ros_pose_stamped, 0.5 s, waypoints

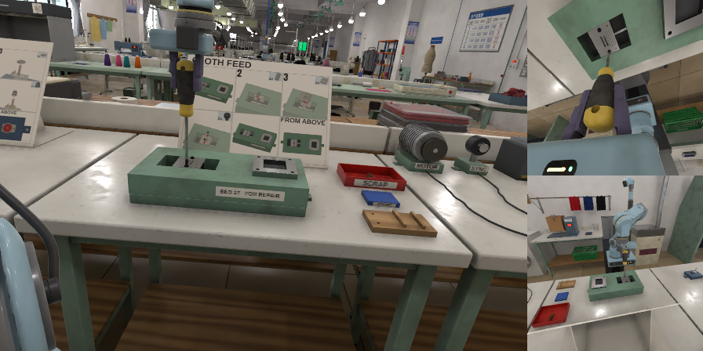R 558 -35 228, 1 1 -100, -17 -98 -1, 31. Base. Camera -56 -173 298, 93 -1 -36, 3 -100 8
pose: {position: {x: 0.5578, y: -0.0354, z: 0.2279}, orientation: {x: -0.996, y: 0.087, z: -0.002, w: 0.005}}
gripper: {position: 0.0312}
base: {forward: 0.0000, left: 0.0000, turn_left: 0.000}

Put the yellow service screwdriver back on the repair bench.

pose: {position: {x: 0.5623, y: 0.0043, z: 0.2564}, orientation: {x: -0.994, y: 0.074, z: -0.079, w: -0.001}}
gripper: {position: 0.0000}
